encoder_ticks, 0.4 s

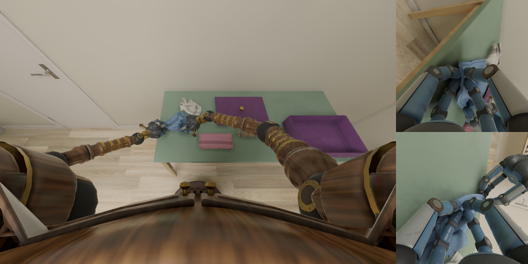R joints 25 47 -104 62 117 -33 -40, 635 142 834, 0 79 -62, 70 44 56, 8, tips 0 -14 179, 14 0 178, 0 14 179, -12 0 178. L joints 72 58 -135 86 -59 -11 -18, 668 286 828, 71 -40 -58, 71 42 57, 12, tips 0 16 178, 15 0 177, 1 -16 178, -15 1 177. Torso joints 561. Base. Head 0 62. Camera 101 2 1786, 47 0 -89, 0 -100 0
2329,2586,868,2754,3376,1671,1595,8,0,-14,179,14,0,178,0,14,179,-12,0,178,2869,2709,509,3029,1382,1922,1845,12,0,16,178,15,0,177,1,-16,178,-15,1,177,561,0,0,2048,2048,2754

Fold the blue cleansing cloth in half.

2345,2592,861,2778,3370,1671,1609,13,0,-17,179,17,0,179,0,17,179,-16,0,179,2868,2709,509,3030,1382,1922,1845,0,0,3,171,-4,0,166,0,5,166,5,0,166,561,0,0,2048,2049,2754
